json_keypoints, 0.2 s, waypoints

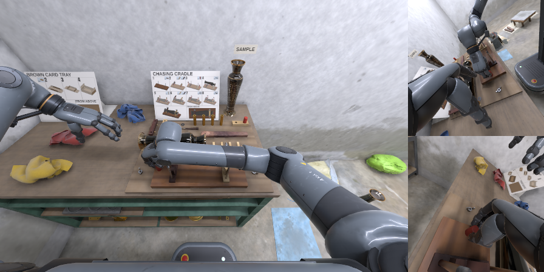R 443 205 79, -1 -6 -100, 26 96 -6, 16, tips 17 29 124, 25 62 124, 6 60 126, -14 43 56. L 458 377 236, -1 -1 -100, -17 99 -1, 96, tips 17 13 122, 29 -106 123, 6 -107 125, -18 -107 121. Base. Head 0 47. Camera 130 0 599, 68 0 -73, 0 -100 0
{"right": {"points": [443.9, 212.2, 198.8, 437.8, 187.8, 80.1, 447.3, 222.3, 78.0], "thumb": [16.6, 28.7, 124.1], "index": [24.9, 62.0, 124.5], "middle": [5.6, 59.9, 125.9], "ring": [-13.6, 42.7, 55.9]}, "left": {"points": [458.5, 377.9, 355.6, 448.0, 434.3, 235.3, 467.6, 320.0, 235.9], "thumb": [16.9, 12.6, 122.0], "index": [29.1, -106.0, 123.5], "middle": [5.6, -106.9, 124.6], "ring": [-18.0, -107.0, 121.0]}, "base": [0.0, 0.0, 0.000], "head": [0.001, 0.821]}

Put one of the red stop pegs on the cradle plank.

{"right": {"points": [444.0, 212.4, 200.5, 437.7, 186.9, 81.8, 447.8, 223.6, 79.5], "thumb": [16.7, 28.4, 124.0], "index": [24.8, 63.6, 124.3], "middle": [5.6, 61.1, 125.5], "ring": [-13.4, 42.3, 56.3]}, "left": {"points": [458.5, 377.7, 355.7, 448.0, 434.1, 235.4, 467.5, 319.8, 236.0]}}
